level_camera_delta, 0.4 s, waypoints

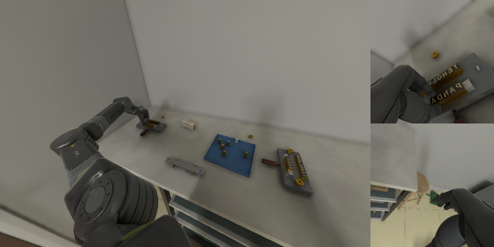R 458 262 -246, 0 100 0, 82 0 57, 96, tips 15 -12 123, 21 106 124, 4 106 125, -13 107 122, -28 104 102. L -296 458 693, 1 100 2, -35 2 -94, 2, tips 15 -35 124, 16 -58 125, 7 -44 63, -10 -42 56, -22 -41 51. Base. Head 56 32. Camera 504, -4 57 82, 100 7 0

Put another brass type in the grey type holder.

R500500500 L501502501498500501498t501491497i502509497m500499500r500499500l500499500 B500500500
